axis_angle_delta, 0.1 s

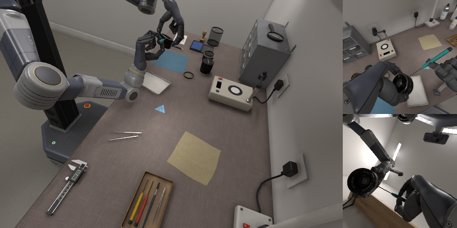R 511 13 264, 72 50 48, -64 23 73, 0, tips 17 35 107, 19 54 108, 7 45 64, -10 43 57, -22 42 52. L 496 107 220, -23 -36 -91, -97 0 25, 55, tips 15 -13 124, 24 -83 125, 6 -84 125, -10 -43 55, -22 -42 51. Camera 685 -605 596, -8 65 -75, 94 30 16

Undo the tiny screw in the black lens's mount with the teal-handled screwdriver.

right position: 0.0 -0.3 0.1; rotation: 0.15 0.33 -0.93 0.1; thumb: 0.0 0.4 -0.2; index: 0.1 -0.5 -0.3; middle: 0.0 0.0 0.0; ring: 0.0 0.0 0.0; little: 0.0 0.0 0.0
left position: 0.0 0.0 0.1; gripper: 4.0; thumb: 0.5 -4.3 -1.3; index: -0.3 2.2 -0.4; middle: 0.0 2.1 -0.5; ring: 0.0 0.0 0.0; little: 0.0 0.0 0.0
